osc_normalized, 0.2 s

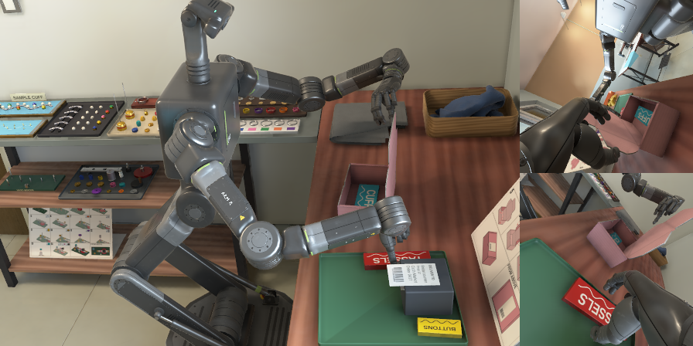R 529 -259 45, 14 1 -99, -8 100 0, 67, tips 15 5 124, 23 87 125, 6 88 125, -10 40 66, -21 39 59. L 524 186 193, 18 -60 -78, 51 73 -45, 50, tips 15 -14 124, 24 -80 126, 7 -80 125, -10 -40 66, -21 -39 60. Base. Camera 488 -1522 1083, -18 83 -52, 98 15 -10

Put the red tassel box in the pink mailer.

[-0.003, -0.004, -0.033, 0.000, 0.001, 0.014, -0.29, 0.000, 0.012, 0.000, -0.006, -0.013, 0.000, 0.000, -0.009, 0.000, -0.006, 0.003, 0.003, -0.001, 0.006, 0.000, 0.000, 0.000, 0.000, 0.000, 0.000, 0.000, -0.05, 0.000, 0.000, 0.000, 0.000, 0.000, 0.000, 0.000, 0.000, 0.000, 0.000, 0.000, 0.000, 0.000, 0.000, 0.000, 0.000, 0.000, 0.000]
